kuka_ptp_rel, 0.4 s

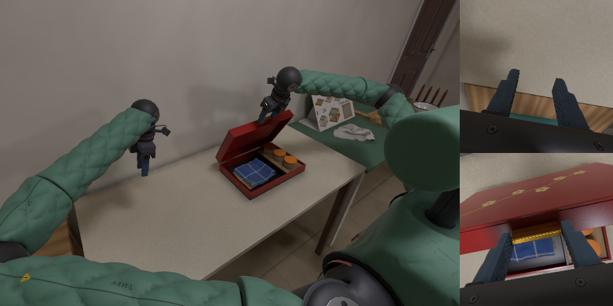R joints 103 50 -79 123 -96 95 -109, 692 -175 1086, 42 0 -91, 1 -100 0, 60. L joints 109 55 -99 106 93 -104 -42, 746 353 1014, 0 24 -97, -100 2 0, 42. Torso joints 525. Base. Camera 57 457 1531, 67 -47 -58, -57 -82 1

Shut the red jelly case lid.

R: PTP_REL {A1 -1.88, A2 3.27, A3 -1.35, A4 9.50, A5 0.34, A6 -0.96, A7 6.48}
R: GRIP(50.0)
L: PTP_REL {A1 -0.04, A2 -0.04, A3 -0.02, A4 -0.08, A5 -0.02, A6 0.03, A7 -0.03}
